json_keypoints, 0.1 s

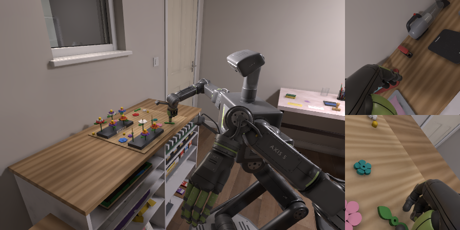R 330 -473 31, 0 0 -100, -6 -100 0, 12, tips 17 27 106, 17 66 108, 6 43 74, -10 40 66, -21 39 59. L 335 454 236, 0 0 -100, -77 -64 0, 96, tips 15 12 123, 21 -106 124, 4 -106 125, -13 -107 122, -28 -104 102. Base. Camera 449 826 637, -10 -91 -40, -99 10 1
{"right": {"points": [330.2, -472.7, 150.5, 331.0, -456.6, 30.5, 329.1, -488.8, 30.5], "thumb": [17.2, 27.5, 106.2], "index": [17.4, 66.1, 107.6], "middle": [6.2, 43.3, 74.1], "ring": [-9.8, 40.1, 66.0], "little": [-21.2, 39.0, 59.5]}, "left": {"points": [334.9, 454.2, 356.4, 290.5, 417.3, 236.2, 379.6, 491.6, 236.5], "thumb": [15.0, 12.0, 123.1], "index": [21.1, -105.6, 124.2], "middle": [4.0, -106.2, 125.3], "ring": [-12.6, -106.9, 121.5], "little": [-28.2, -104.4, 102.2]}, "base": [0.0, 0.0, 0.000]}

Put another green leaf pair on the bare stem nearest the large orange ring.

{"right": {"points": [330.1, -472.7, 146.0, 331.0, -456.4, 26.0, 329.1, -488.8, 26.0], "thumb": [17.2, 27.7, 106.5], "index": [16.8, 66.1, 107.6], "middle": [6.2, 43.3, 74.2], "ring": [-9.9, 40.1, 66.1], "little": [-20.6, 39.2, 59.6]}, "left": {"points": [334.9, 454.2, 356.4, 290.3, 417.3, 236.3, 379.5, 491.6, 236.5]}}
